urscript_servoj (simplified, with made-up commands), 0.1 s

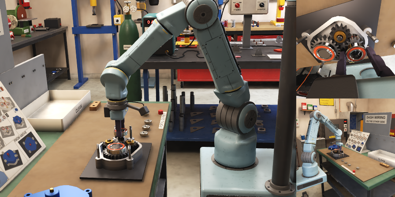R joints -46 21 -35 118 2 54 -13, 454 129 98, 0 0 -100, 1 -100 0, 46. Torso joints 469. Base. Camera 203 1221 563, 13 -95 -30, -99 -13 -3
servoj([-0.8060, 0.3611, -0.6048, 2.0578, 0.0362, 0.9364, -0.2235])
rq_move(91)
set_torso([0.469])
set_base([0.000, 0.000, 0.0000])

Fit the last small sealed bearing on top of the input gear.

servoj([-0.8062, 0.3624, -0.6038, 2.0637, 0.0404, 0.9282, -0.2222])
rq_move(126)
